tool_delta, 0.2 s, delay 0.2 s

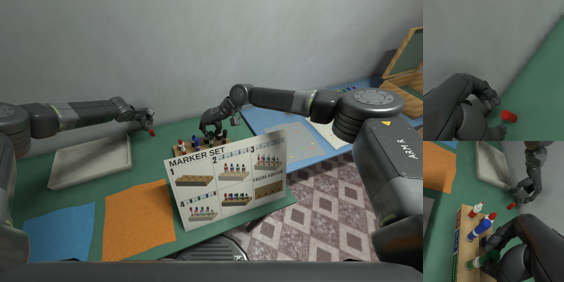R -2 521 442, 0 100 -1, -99 0 14, 11, tips 14 33 124, 24 56 126, 7 61 125, -10 43 56, -22 42 51. L -311 589 554, 0 100 0, -3 0 -100, 30, tips 15 -24 124, 24 -69 125, 7 -69 125, -10 -41 66, -21 -39 59. Base. Head 0 52. Camera 677, 0 79 61, 100 0 0

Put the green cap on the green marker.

R500500508500500500489t502516495i498492497m499493497r500500500l501499501 L500500500500500500501t500500500i500500500m500500500l500500500 B500500500
